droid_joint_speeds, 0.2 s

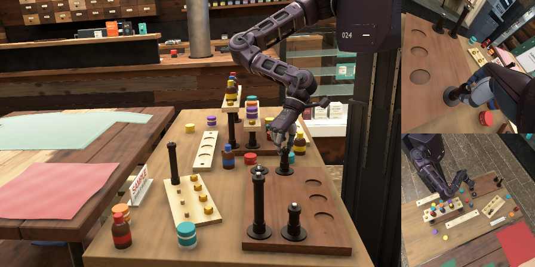R joints 66 26 -111 116 18 -80 107, 409 -8 92, 0 3 -100, 100 3 0, 11, tips 12 23 104, 13 57 105, 6 37 52, -9 36 47, -18 35 43. Torso joints 775. Base. Camera 1057 611 477, -48 -81 -34, -84 54 -7

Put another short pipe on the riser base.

[0.91, -0.66, -1.10, -0.09, 0.67, 0.00, 1.65, 1.00, 0.000, 0.000, 0.000, 0.000, 0.000, 0.000, 0.000, 0.000, 0.000, 0.000, 0.000, 0.000, 0.000, 0.000, 0.000, -0.003, 0.000, 0.000, 0.00]
